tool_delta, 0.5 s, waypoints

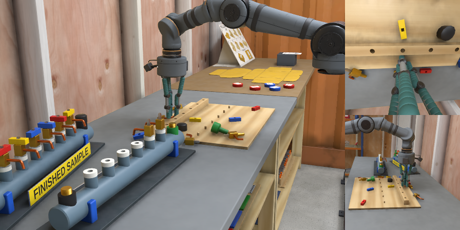R -12 367 1349, -2 100 1, 34 2 -94, 18. Base. Camera 397, -1 27 96, 100 2 0

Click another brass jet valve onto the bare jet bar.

R500500506500500500482 B500500500
